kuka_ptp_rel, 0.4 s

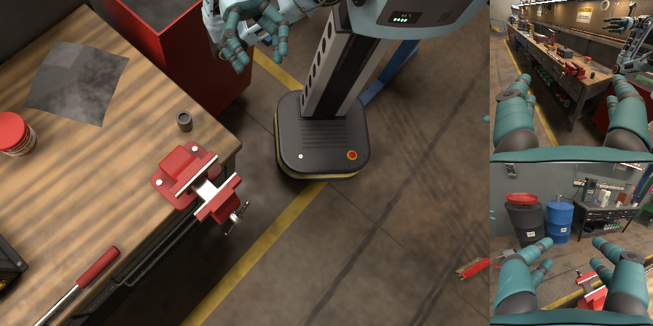R joints 10 48 72 135 -84 102 -96, 332 -401 1343, 92 29 -27, 34 -93 15, 55, tips 19 -34 131, 19 38 131, -19 38 131, -19 -38 131. L joints 24 24 0 111 -76 82 -124, 462 95 1207, 10 -99 -10, -97 -12 19, 112, tips 19 66 131, 19 -66 131, -19 -66 131, -19 66 131. Torso joints 769. Camera 714 -462 1910, -31 4 -95, 4 100 3

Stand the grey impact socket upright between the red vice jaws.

R: PTP_REL {A1 -22.64, A2 -0.70, A3 11.40, A4 -2.02, A5 -0.73, A6 -0.57, A7 -0.66}
R: GRIP(39.5)
R: SET_thumb({thumb_x 0.0, thumb_y 4.2, thumb_z -1.0})
R: SET_index({index_x 0.0, index_y -6.1, index_z -1.0})
R: SET_middle({middle_x 0.0, middle_y -6.1, middle_z -1.0})
R: SET_ring({ring_x 0.0, ring_y 6.1, ring_z -1.0})
L: PTP_REL {A1 0.11, A2 -0.02, A3 -0.06, A4 -0.20, A5 -0.01, A6 0.02, A7 -0.05}
